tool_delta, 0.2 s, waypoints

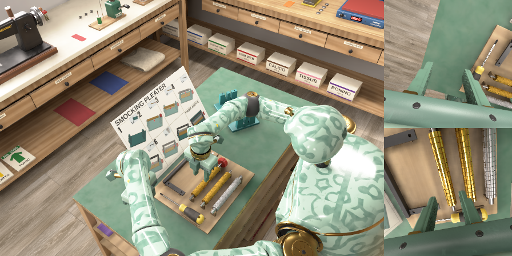R -3 990 734, 0 100 1, 79 0 -62, 38. L -183 913 562, 0 100 0, 49 0 87, 52. Base. Camera 1097, -3 71 70, 100 4 0

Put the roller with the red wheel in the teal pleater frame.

R499500500500500500500 L500499501 B500500500
